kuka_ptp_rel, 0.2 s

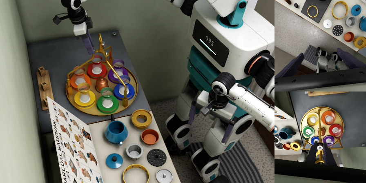R joints 115 45 -116 69 119 -99 46, 496 -338 273, -21 11 -97, -45 -89 -1, 21. L joints 106 66 -87 136 108 -97 97, 299 241 258, 0 0 -100, 43 -90 0, 128. Torso joints 386. Base. Camera 957 722 1352, -36 -53 -76, -86 51 5

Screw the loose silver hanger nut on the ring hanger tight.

R: PTP_REL {A1 2.17, A2 5.02, A3 -1.02, A4 5.07, A5 1.23, A6 4.85, A7 24.41}
R: GRIP(0.0)
L: PTP_REL {A1 -0.06, A2 0.02, A3 -0.04, A4 0.06, A5 -0.10, A6 0.06, A7 0.02}
